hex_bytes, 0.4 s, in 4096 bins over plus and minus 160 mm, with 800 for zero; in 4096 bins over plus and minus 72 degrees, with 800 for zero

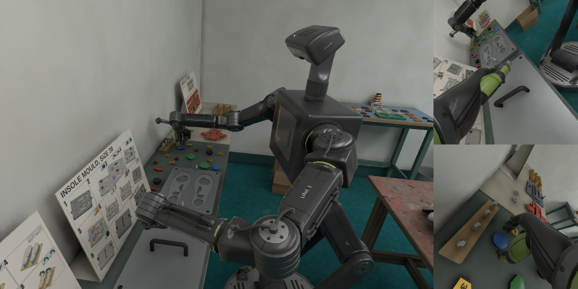R -168 673 1358, 2 100 0, 19 -1 98, 50, tips 15 14 124, 23 80 125, 7 79 125, -10 40 66, -21 39 60. L -101 616 608, 0 100 0, -12 0 -99, 0, tips 65 -95 79, 23 -80 105, 5 -84 111, -13 -78 106, -31 -68 91. Base. Camera 699, 2 44 90, 100 -5 0

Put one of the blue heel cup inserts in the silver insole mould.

8077FD8838008008007A4800800800800800800800800800800800800800800800800800800800800800FFF800800800800800800800800800800800800800800800800800800
